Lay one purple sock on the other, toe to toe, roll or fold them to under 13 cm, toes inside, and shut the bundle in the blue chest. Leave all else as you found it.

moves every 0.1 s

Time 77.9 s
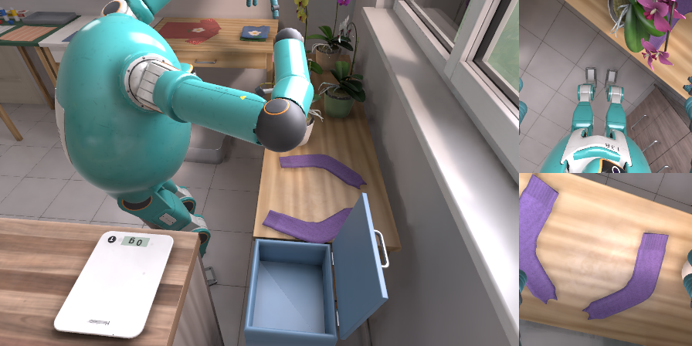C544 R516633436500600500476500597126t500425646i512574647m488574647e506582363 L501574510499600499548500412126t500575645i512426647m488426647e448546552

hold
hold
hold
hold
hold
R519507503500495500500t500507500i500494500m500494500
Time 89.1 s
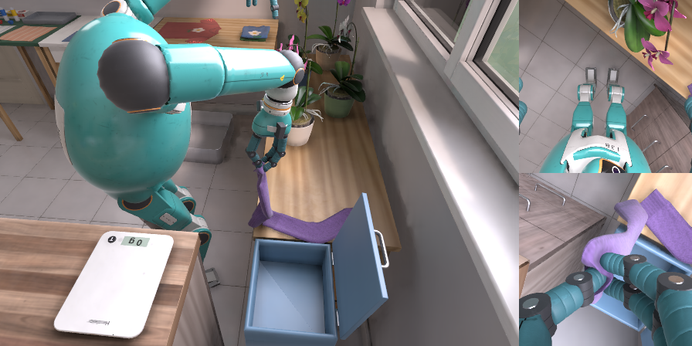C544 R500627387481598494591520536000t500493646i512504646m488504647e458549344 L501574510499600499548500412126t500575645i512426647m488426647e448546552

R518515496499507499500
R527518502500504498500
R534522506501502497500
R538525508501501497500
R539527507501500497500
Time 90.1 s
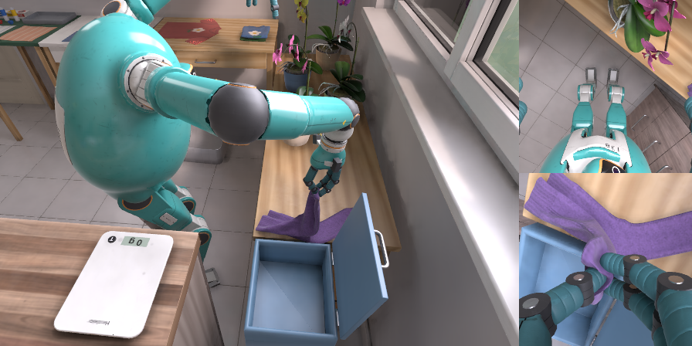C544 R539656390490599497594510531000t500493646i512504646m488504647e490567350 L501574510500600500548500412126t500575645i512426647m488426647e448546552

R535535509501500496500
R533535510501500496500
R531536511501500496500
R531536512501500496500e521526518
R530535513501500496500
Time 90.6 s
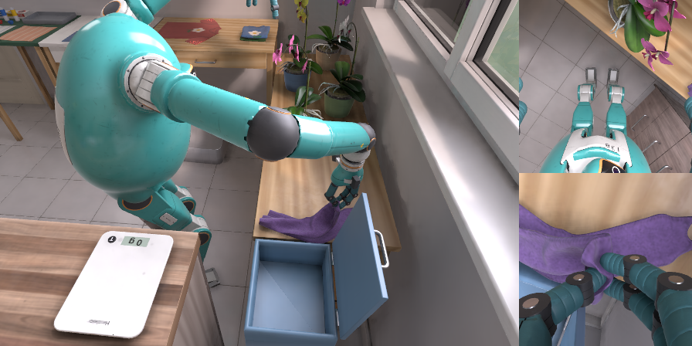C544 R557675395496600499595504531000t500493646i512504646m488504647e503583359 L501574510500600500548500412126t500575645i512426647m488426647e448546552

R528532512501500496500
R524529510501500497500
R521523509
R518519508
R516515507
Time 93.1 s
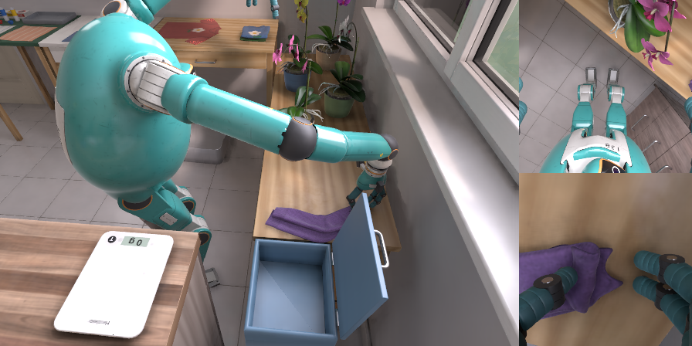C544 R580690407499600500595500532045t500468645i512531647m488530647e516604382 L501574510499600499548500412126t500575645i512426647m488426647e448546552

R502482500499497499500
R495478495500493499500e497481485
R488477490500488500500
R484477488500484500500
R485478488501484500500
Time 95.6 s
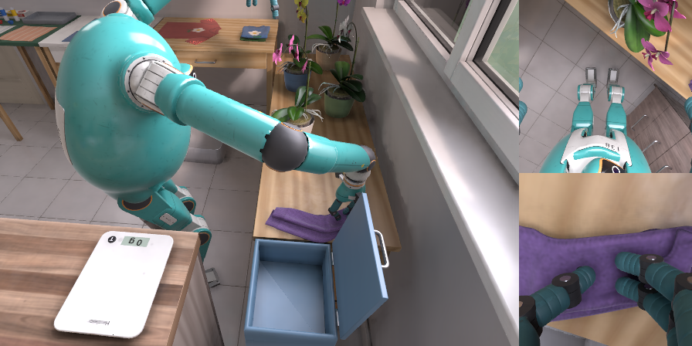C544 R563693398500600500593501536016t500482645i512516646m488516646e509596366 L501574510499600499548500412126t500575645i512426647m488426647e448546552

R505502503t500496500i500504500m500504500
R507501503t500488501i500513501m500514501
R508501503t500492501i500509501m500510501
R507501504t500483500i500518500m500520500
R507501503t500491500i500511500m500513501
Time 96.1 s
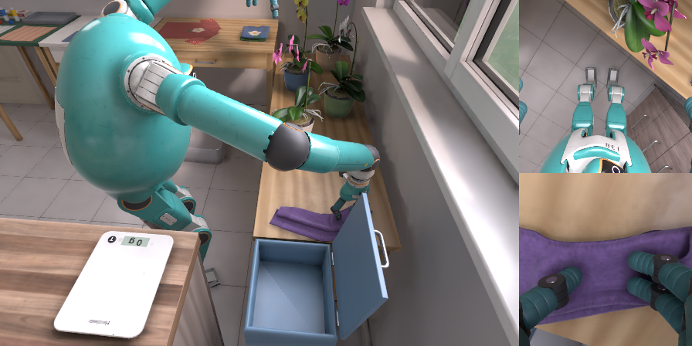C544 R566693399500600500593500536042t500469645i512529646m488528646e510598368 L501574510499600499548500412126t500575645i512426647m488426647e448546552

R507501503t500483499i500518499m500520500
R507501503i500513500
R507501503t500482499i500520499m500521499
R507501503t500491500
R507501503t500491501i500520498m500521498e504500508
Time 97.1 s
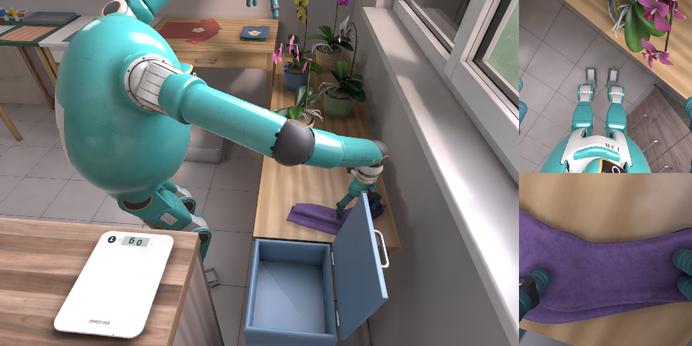C544 R573691402500600500593500537100t500446646i512559645m488567644e513600374 L501574510499600499548500412126t500575645i512426647m488426647e448546552

R502482501500497500500t500520499i500484503m500479504
R503480502500495500500t500532496i500476501m500470503
R504479502500492500500t500490500i500498500m500496501
R505479502500490500500t500488500i500497499m500497499
R505480503500489500500t500489501i500496499m500495499
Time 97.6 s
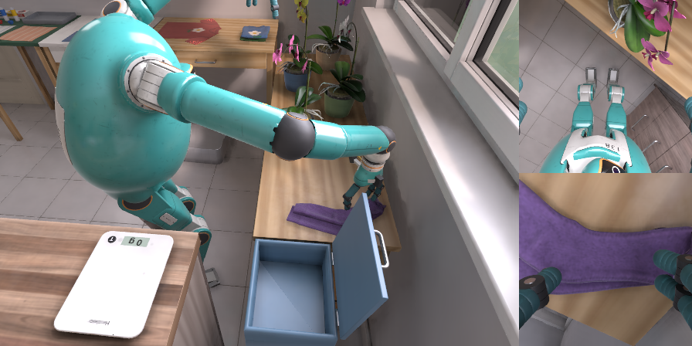C544 R575680403500600500587500549077t500453646i512546647m488549647e513595372 L501574510499600499548500412126t500575645i512426647m488426647e448546552

R504481503500490499500t500503499i500489499
R502488502500494500500t500509500i500489500m500488500
Rt500511500i500495500m500495500
Rt500505500i500496500m500495500
Rt500505500m500495500
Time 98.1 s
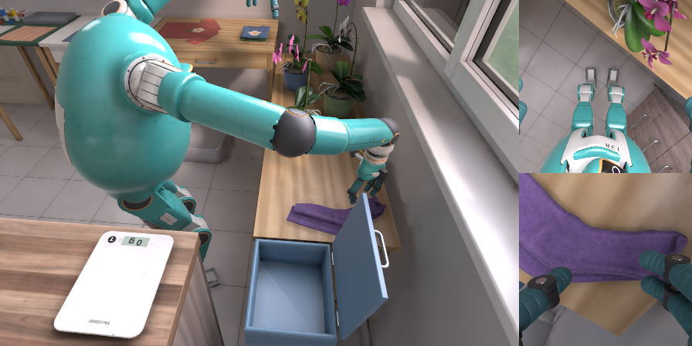C544 R575676403500600500583500555055t500463645i512535647m488537647e513593372 L501574510499600499548500412126t500575645i512426647m488426647e448546552

Rt500510499i500491499m500491499
R503501501500500499500t500503500i500497500m500497500
R515507508497498497500t500504500i500496500m500496500
R528513515494496496500t500498500i500502500m500500501
R534517519493495495500t500499500
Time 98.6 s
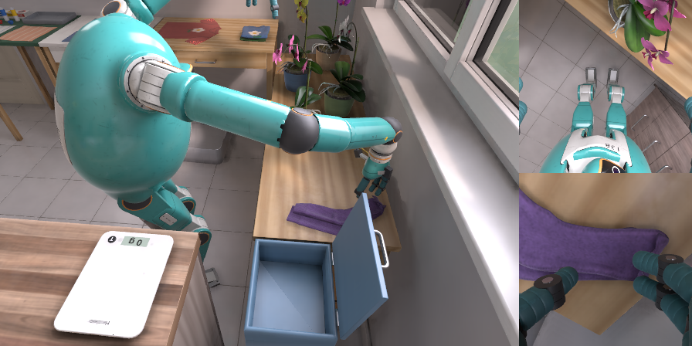C544 R584680407504600495581500558045t500468645i512530646m488531647e517597380 L501574510499600500548500412126t500575645i512426647m488426647e448546552

R533518518493495494500i500502500m500501500
R524520513494496495500
R514521507
R506520502
R502518501
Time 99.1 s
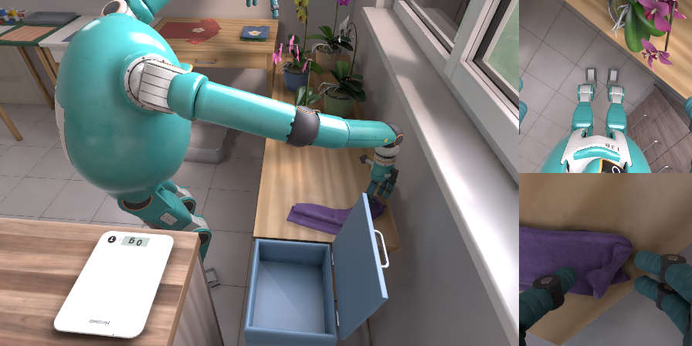C544 R593690412509599488579500562047t500468645i512531646m488532647e521607398 L501574510499600500548500412126t500575645i512426647m488426647e448546552

R500516501
R500514500t500504500i500496500m500496500
R500508499m500495500
R498505499i500496501m500495500
R498505498t500504501i500496501m500495500
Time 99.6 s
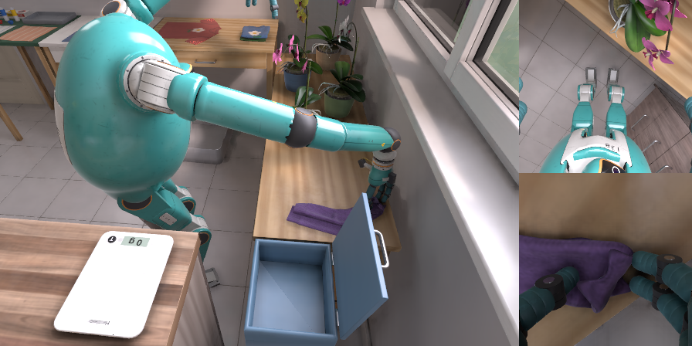C544 R593693412510599488579500562041t500470645i512528646m488527647e520610400 L501574510499600499548500412126t500575645i512426647m488426647e448546552

R497506498t500504500i500496500m500495500
R497506497t500505500i500495500m500495500
R497506497t500505500i500495500m500495500
R497505497t500504500m500495500
R497505498t500504500i500496500m500495500e500497495
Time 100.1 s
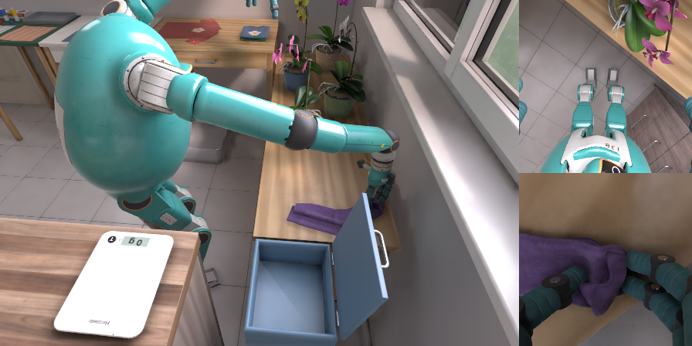C544 R591693411509599488579500562029t500476645i512523646m488520647e520609397 L501574510499600499548500412126t500575645i512426647m488426647e448546552

R497505498t500504500i500496500m500495500
R497505497m500495500
R497505497t500503501i500496501m500495500
R497505497t500503501i500496501m500495500
R496505497t500503501m500495500
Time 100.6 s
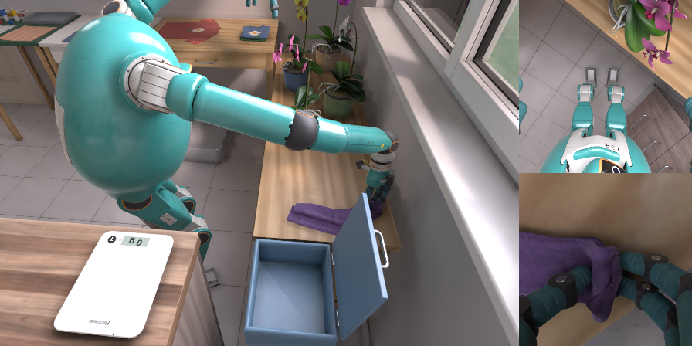C544 R590693410510599488579500562018t500481645i512519647m488513647e520607395 L501574510500600499548500412126t500575645i512426647m488426647e448546552

R496506497t500504500i500495500m500495500
R497506497t500504501i500495500m500494500
R497505497t500504501i500495500m500494500
R496505497t500504500i500495500m500494499
R497506497t500504500i500495500m500494499
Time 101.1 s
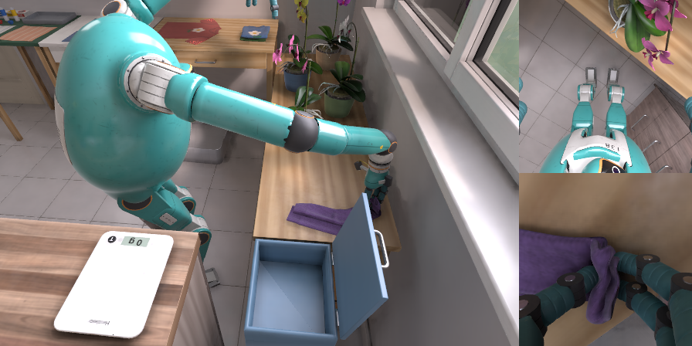C544 R589693409510599488579500562005t500487645i512513646m488506647e519607392 L501574510499600499548500412126t500575645i512426647m488426647e448546552

Rt500504500i500495500m500494500
R497503498t500499501i500495500
R492493495500503500500i500495500
R487481492501507501500i500494500
R483473491503509501500i500494500
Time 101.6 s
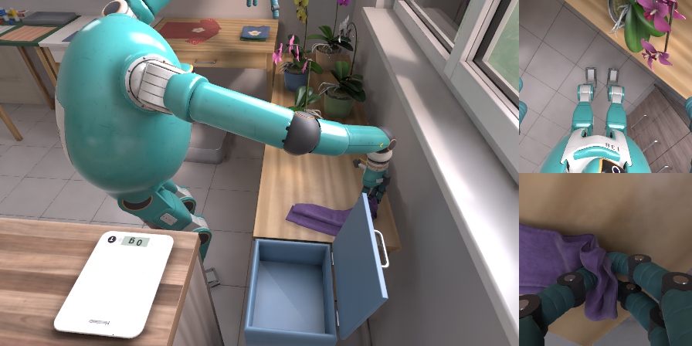C544 R585688406508599489582499557002t500486646i512507647m488503648e518603386 L501574510499600499548500412126t500575645i512426647m488426647e448546552

R480473491503510502500i500494500
R474478489503512502500t500502499i500496499m500497499
R469483488504514502500t500514494i500490495m500489494
R466490486504514503500t500526487i500482490m500480489
R466497487504513503500t500533480i500476485m500474484e485483475
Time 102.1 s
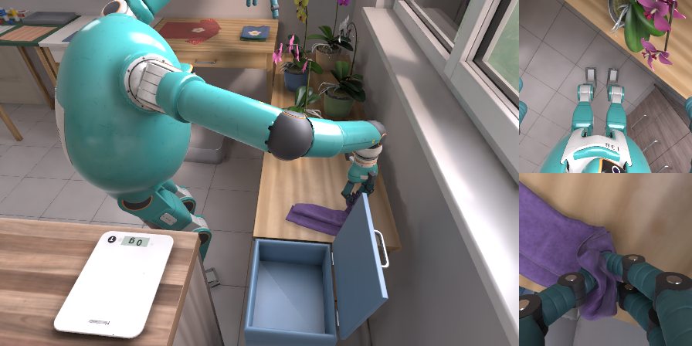C544 R569679401504600494593499536000t500487646i512503647m488501647e511592369 L501574510499600499548500412126t500575645i512426647m488426647e448546552

R466506487504513503500m500475484e485485478
R467512488503512502500
R473516490502509502500
R481517493502506502500
R486519495502505501500
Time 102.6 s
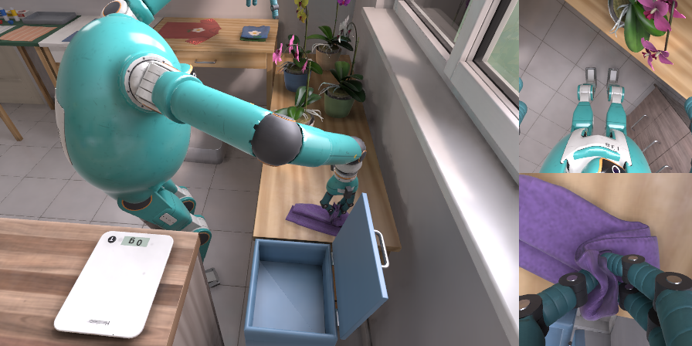C544 R555686396500600499598500519000t500488645i512503646m488501647e505587360 L501574510500600499548500412126t500575645i512426647m488426647e448546552

R489519496501504501500
R493512498
hold
hold
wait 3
R496500499t500528483i500480488m500478487
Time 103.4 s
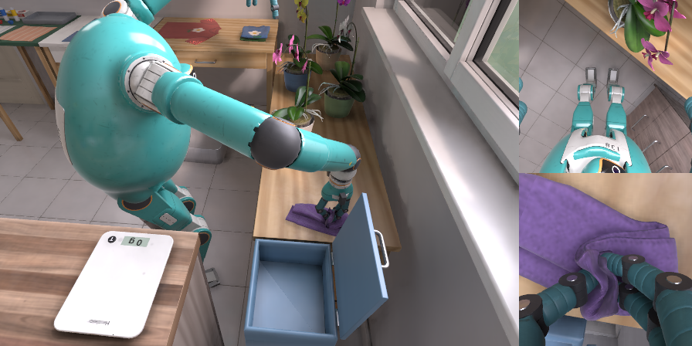C544 R552690395500600500599500516000t500488645i512503646m488501647e504589360 L501574510499600499548500412126t500575645i512426647m488426647e448546552

R493499498t500518491i500491494m500490493
R492499498t500498499i500510500m500512499
R492499499t500488500i500519500m500521500
R493497499t500485501i500521500m500524500
R494494499t500487501m500517500
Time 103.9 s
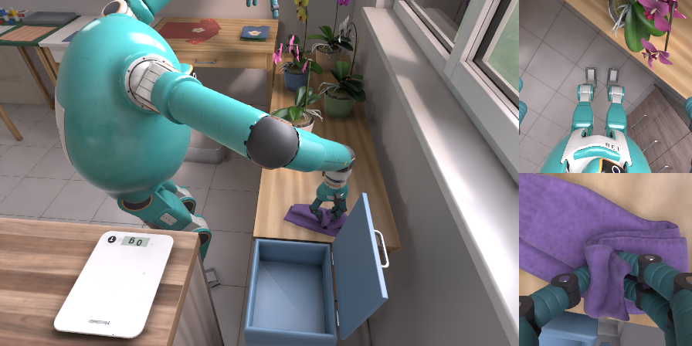C544 R548689395500600500599500516021t500480645i512518646m488517646e503587358 L501574510499600499548500412126t500575645i512426647m488426647e448547552

R493489498t500496500i500506500m500507500
R492483498t500497500i500504500m500504500
R490477498t500494500i500506501m500506501
R489473498
R488474499500503500500
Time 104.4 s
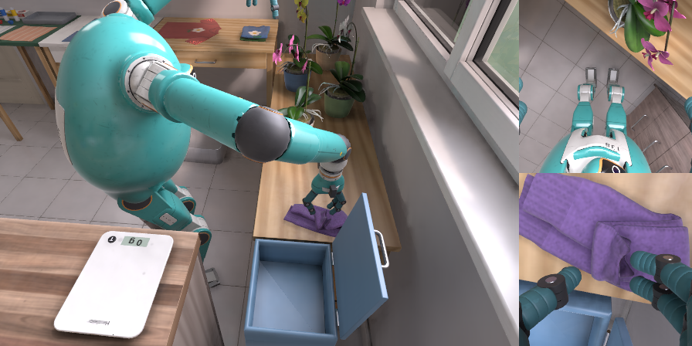C544 R543679394500600500599500516042t500470645i512529647m488529647e498579354 L501574510499600499548500412126t500575645i512426647m488426647e448546552

R488478502500507500500
R489484505500511500500
R490489507500515501500
R490492508500517501500
R491493509500517500500
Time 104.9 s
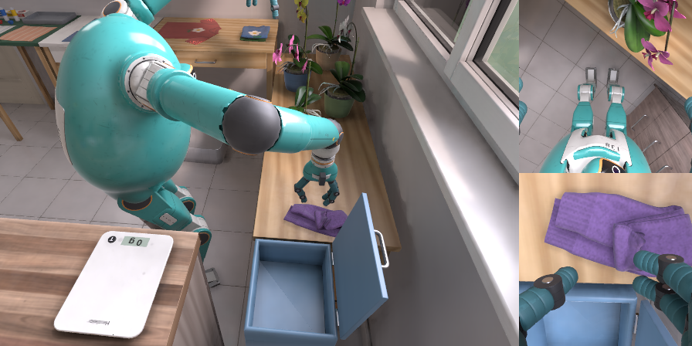C544 R537671397500600500600500494045t500469645i512531647m488530647e494573352 L501574510499600499548500412126t500575645i512426647m488426647e448547552

R491493509500516500500
R490492509500516501500
R490492508499517501500
R491493508499516500500
R494496505500510500500
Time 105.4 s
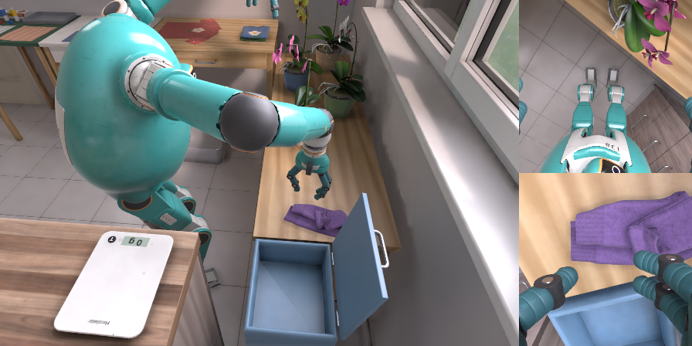C544 R532667402500600500593500463045t500469645i512531647m488530647e493572351 L501574510499600499548500412126t500575645i512426647m488426647e448547552

hold
hold
hold
R495520503500501500500
R490541506500503500500
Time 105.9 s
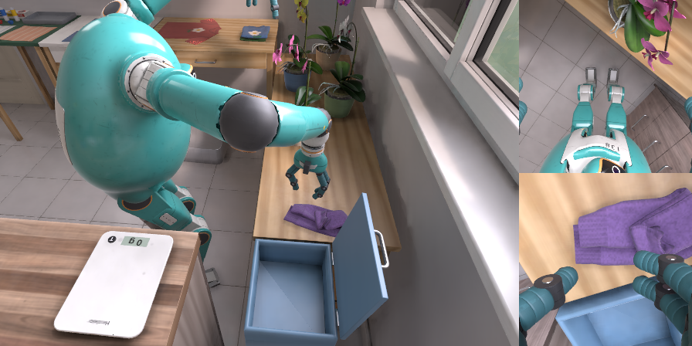C544 R531669403500600500592500460045t500469645i512531647m488530647e494573352 L501574510500600499548500412126t500575645i512426647m488426647e448546552

R489548507500504500500
R490544506501504500500e513522508
R492535504
R496525503500501499500
R498519501
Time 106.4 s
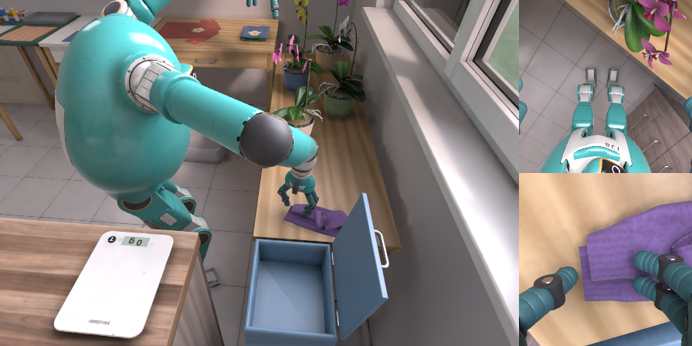C544 R527690405500600500590500455045t500468645i512531647m488530647e500585355 L501574510499600499548500412126t500575645i512426647m488426647e448547552

R499515500t500504500i500495500m500495500
R501508499t500505500i500494500m500494500
R501504499t500505500i500495500
R501504500t500505500i500495500m500495500
R501504500t500505500i500495500m500495500
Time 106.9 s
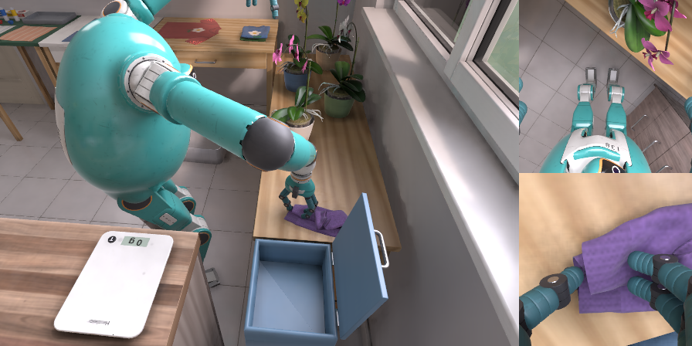C544 R528694405501600499589499455034t500474645i512525646m488525646e501587356 L501574510499600499548500412126t500575645i512426647m488426647e448547552

R501503500t500505500i500495500m500495500
R500503500t500505500i500496500
R501503499t500505500i500496500m500496500
R501503499t500505500i500496500m500496500
R501503499t500505500i500496501
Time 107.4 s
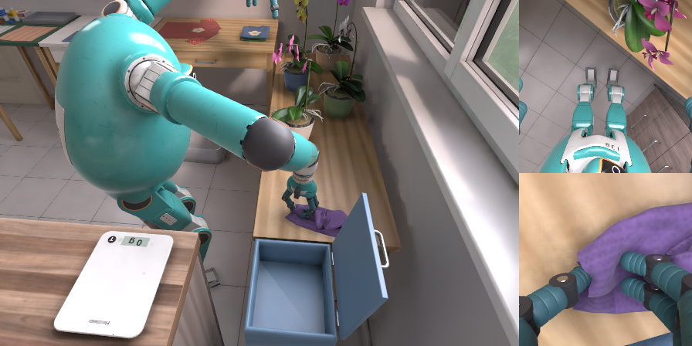C544 R529694404501600499589499455021t500481645i512519646m488519646e501587356 L501574510499600499548500412126t500575645i512426647m488426647e448547552

R501503499t500505500i500497501m500497501
R502503499t500505500i500497501m500497501
R502503499t500505500i500496501m500497501
R501503499t500505500i500496501m500497501
R501503499t500505500i500496501m500497501
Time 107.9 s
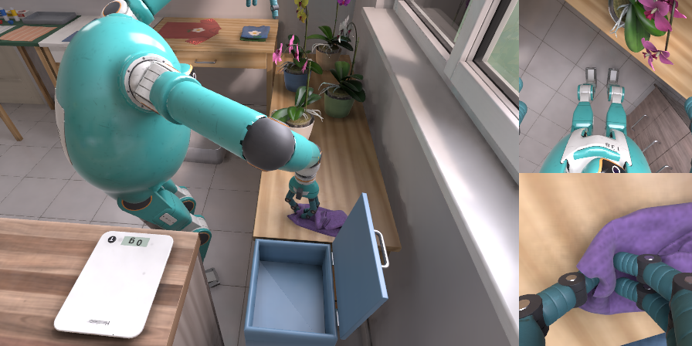C544 R530694403501600500589499455008t500488646i512513646m488514646e501587356 L501574510499600499548500412126t500575645i512426647m488426647e448547552

R502503499t500505500i500496500m500497501
R502503499t500505500i500495500m500496501
R502504499t500506499i500495500m500496500
R502504499t500502499m500496500
Ri500495500m500496500
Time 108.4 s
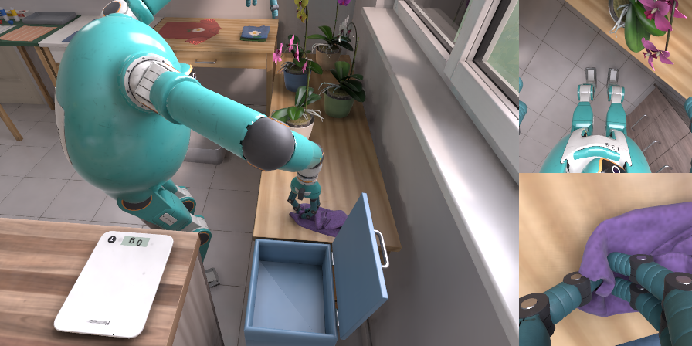C544 R531694403501600500589499455002t500490647i512509647m488509646e501587356 L501574510500600499548500412126t500575645i512426647m488426647e448547552

R501502500i500501500m500496500
R504493498500496501500i500501500m500496500
R509483497500492501500m500495500
R513476497501490500500m500495500
R515476496500489500500m500494500
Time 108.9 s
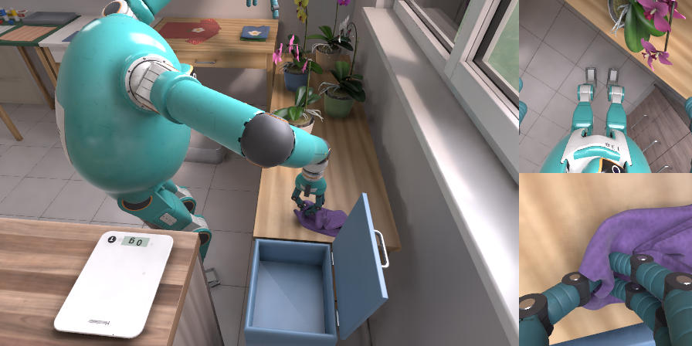C544 R535687402500600500593500464001t500490646i512509647m488506648e500583355 L501574510499600500548500412126t500575645i512426647m488426647e448547552

R518479495500487500500t500509496i500494498m500494497
R522483495500485500500t500521489i500485493m500485491
R523487495500483500500t500531481i500477488m500477486
R525491496500483500500t500532479i500477487m500475485
R527498495500484500500
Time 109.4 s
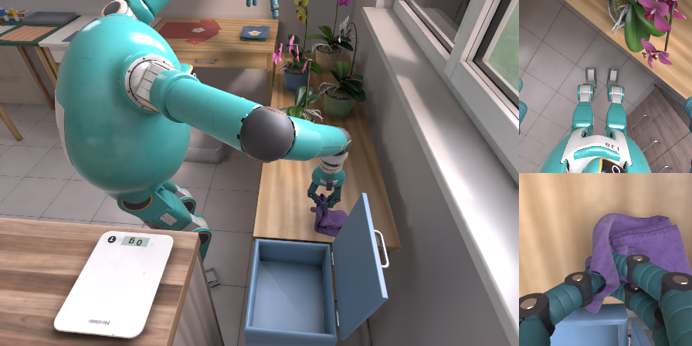C544 R547679399500600500600500491000t500492645i512506645m488505647e501582356 L501574510499600500548500412126t500575645i512426647m488426647e448547552

R527506494500484500500
R524511495500487500500
R519514496500490500500
R514516497500493499500
R511516498500495499500
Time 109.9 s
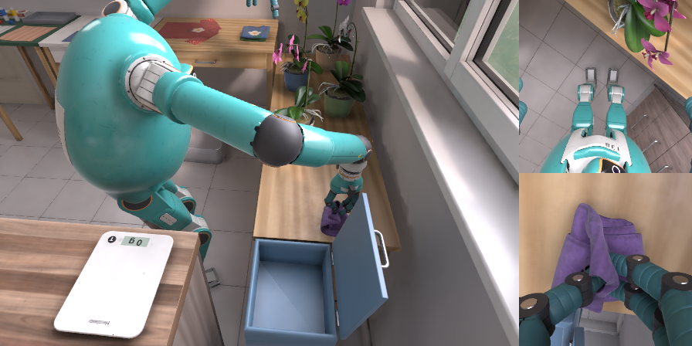C544 R558684396500600500599500513000t500493645i512505645m488505647e505589361 L501574510499600500548500412126t500575645i512426647m488426647e448547552

R506510499500497500500
hold
hold
R500500500
hold
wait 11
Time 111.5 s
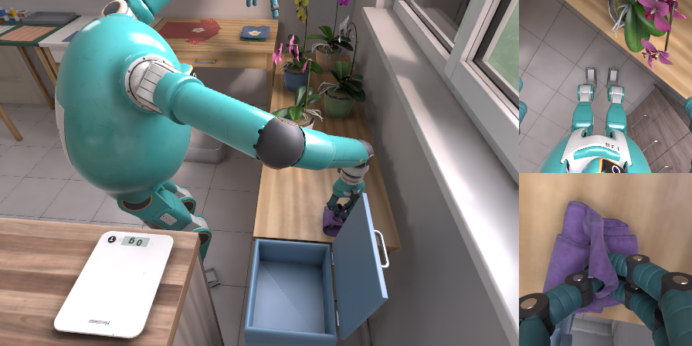C544 R560687396500600500599500516000t500493645i512505645m488505647e506591362 L501574510499600499548500412126t500575645i512426647m488426647e448547552

R504500500
R507499501t500525485i500483491m500480489
R509499502t500506495i500499498m500497496
R508499502t500487500i500515501m500515500
R506498502t500483500i500518501m500518500
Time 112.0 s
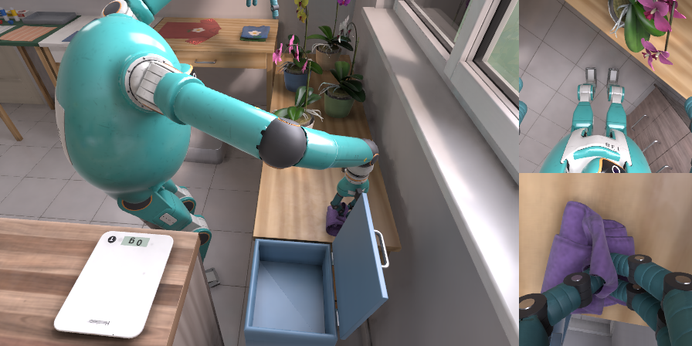C544 R563686396500600500599500516000t500491644i512508645m488508646e508592364 L501574510499600499548500412126t500575645i512426647m488426647e448547552

R504495501t500481501i500519501m500519500
R503488500t500490501i500509501m500510501
R502482500t500497500m500504500
R498477499t500492500i500508500m500509500e496485495
R494475499t500484500i500516500m500516500e494482493
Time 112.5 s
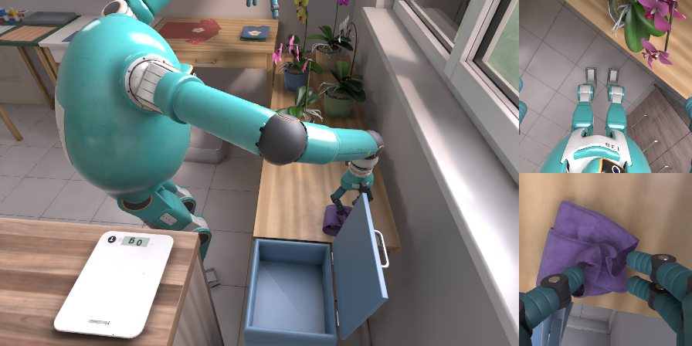C544 R564679397500600500599500516035t500473645i512526647m488526647e507589363 L501574510499600499548500412126t500575645i512426647m488426647e448546552

R489472500t500477500i500523500m500523500e490478490
R484473502t500474500i500527500m500527500
R481472505500500500500t500473500i500528500m500527500
R480476506t500479500i500522499m500524499
R488484505t500487500i500515499m500515499
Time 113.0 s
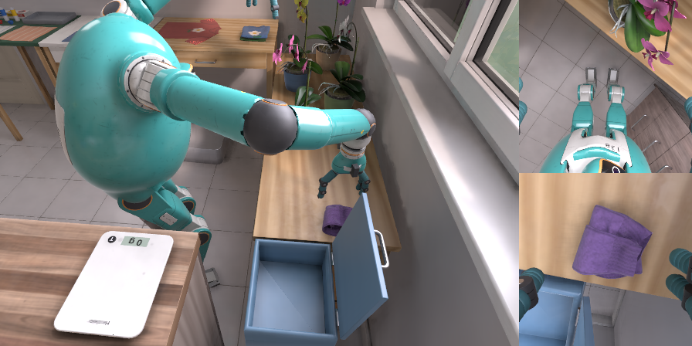C544 R556664399500600500599500516109t500437646i512563647m488562647e501578357 L501574510499600499548500412126t500575645i512426647m488426647e448546552

R496495502t500491499
R499500500
Rt500497500
Rt500499500
R500502500500501500500t500501500
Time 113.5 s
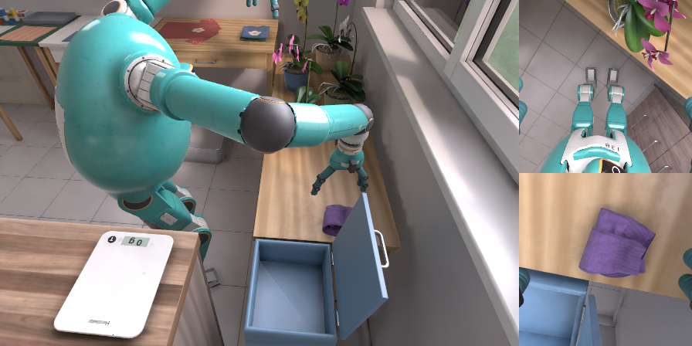C544 R554663399500600500599500516125t500428645i512570646m488569646e501577357 L501574510499600499548500412126t500575645i512426647m488426647e448546552

R503511498500507500500
R506520496500513500500
R508524495500516500500
R508523494500517500500
R507523495500516500500
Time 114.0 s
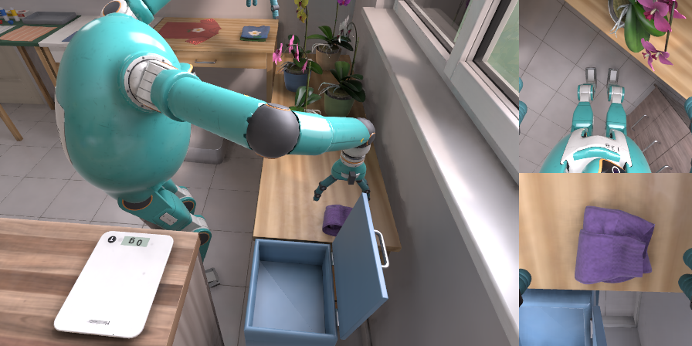C544 R557672397500600500600500493123t500429645i512570646m488569646e503582359 L501574510499600499548500412126t500575645i512426647m488426647e448546552

R506524495500515500500
R505526497500511500500
R503527499500506500500
R501526499
R500524500
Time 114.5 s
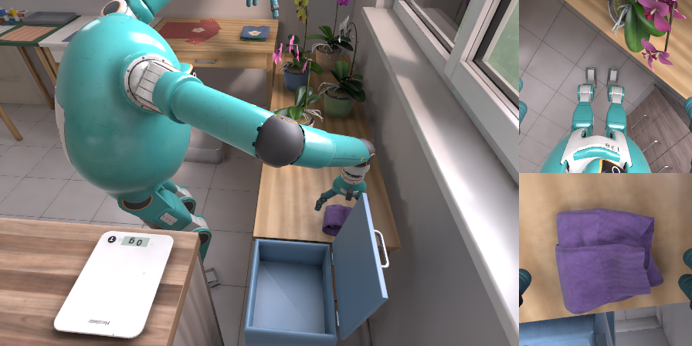C544 R560686395499600500597501477123t500429645i512570646m488569646e506590362 L501574510499600499548500412126t500575645i512426647m488426647e448546552

R499520500
R500515501
R500508500
R500503500
hold
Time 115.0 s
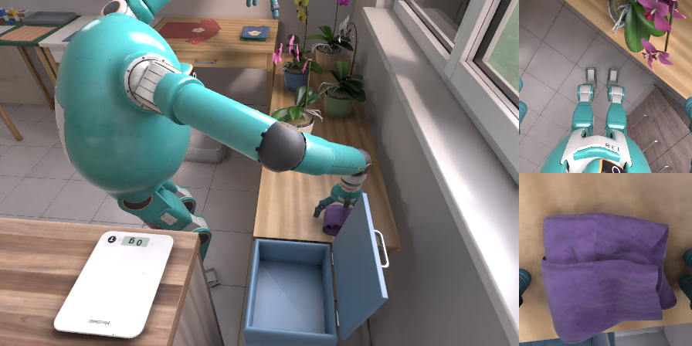C544 R560693395500600500597500477123t500429645i512570646m488569646e507594363 L501574510499600499548500412126t500575645i512426647m488426647e448546552

Rt500505500i500495500m500495500
Rt500512500i500488500m500488500
Rt500512500i500488500m500488500
Rt500509500i500488500m500488500
Rt500506500i500489500m500490500
Rt500504500i500495500m500495500
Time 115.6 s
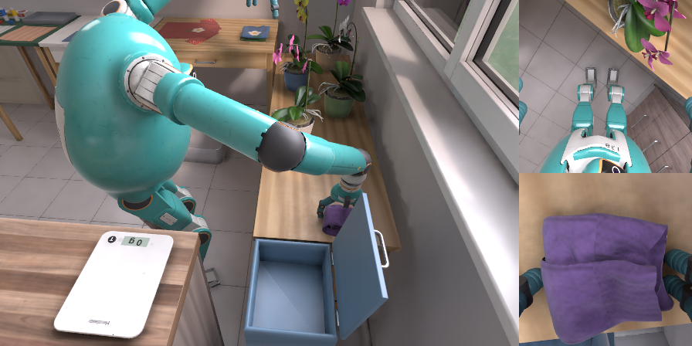C544 R560693395500600500597500477093t500443646i512554647m488554647e507594363 L501574510499600499548500412126t500575645i512426647m488426647e448546552

Rt500505500i500495500m500496500
Ri500495500m500495500
Rt500515501i500483500m500483500
Rt500529497i500473497m500472497
Rt500533495i500472496m500471496
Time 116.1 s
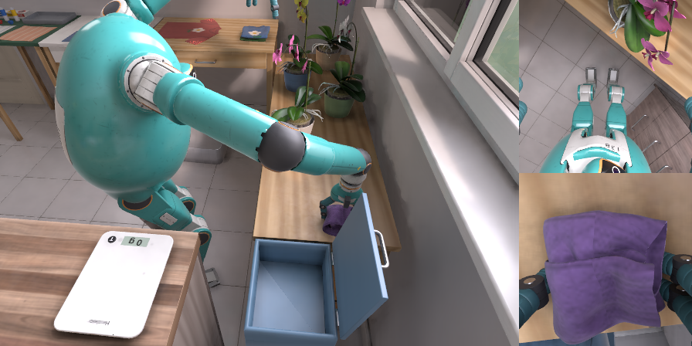C544 R560693395500600500597500477061t500459646i512537646m488537646e507594363 L501574510499600499548500412126t500575645i512426647m488426647e448546552

Rt500529492i500475494m500475494
R500499500t500527490i500473493m500473493
R500493500t500517494i500481496m500481496
R500487500t500507499i500489499m500488499
R500483499t500502501i500494500m500494500
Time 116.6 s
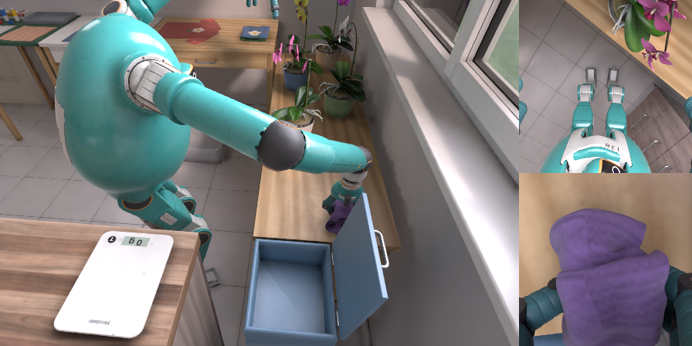C544 R560690395500600500597500477014t500482641i512513644m488513643e507592363 L501574510499600499548500412126t500575645i512426647m488426647e448546552

R500482499t500498502i500498501m500498501
R500478500t500494503i500502502m500502502
R500474500t500494502i500502502m500502502
R500471500t500497501
R500472499499500500500
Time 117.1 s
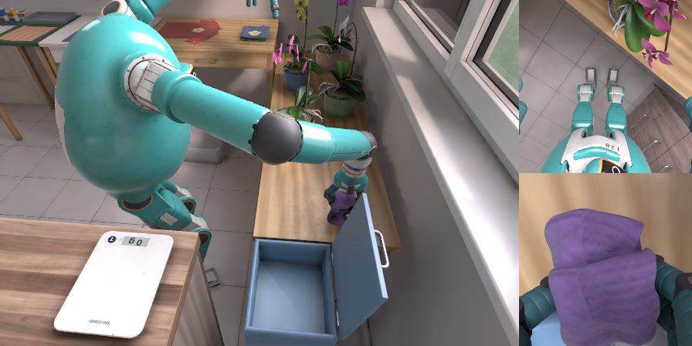C544 R559677395500600500597500477026t500474645i512516647m488516647e504586360 L501574510499600499548500412126t500575645i512426647m488426647e448546552

R500482499
R501494500
hold
hold
hold
